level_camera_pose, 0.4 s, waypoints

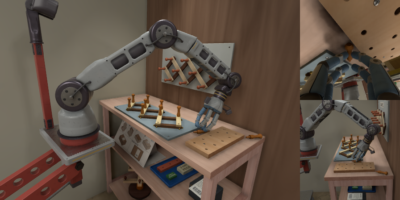R 253 335 739, -48 85 -20, 10 -17 -98, 5, tips 18 -11 146, 18 11 146, -18 11 147, -18 -11 146. Base. Camera 371, 1 28 96, 100 -2 0
R563584435452585480510483402005t500500500i500500500m500500500r500500500 B500500500

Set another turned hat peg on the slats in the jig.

R565585438452585480510483402006
